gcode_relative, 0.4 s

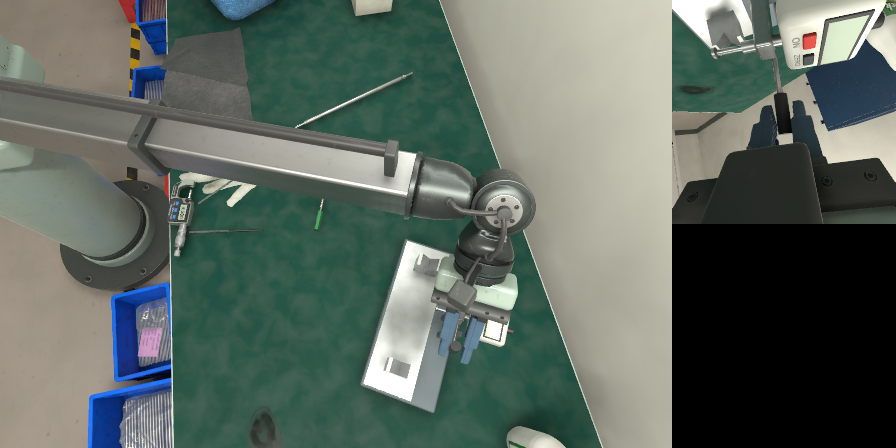R 680 983 212, 68 -24 -70, 48 86 17, 20. Camera 685 824 781, -35 4 -93, 17 99 -2

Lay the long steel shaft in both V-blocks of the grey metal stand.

G91 G1 X0.0 Y0.0 Z0.0 A0.0 B0.0 C0.0 S47.4
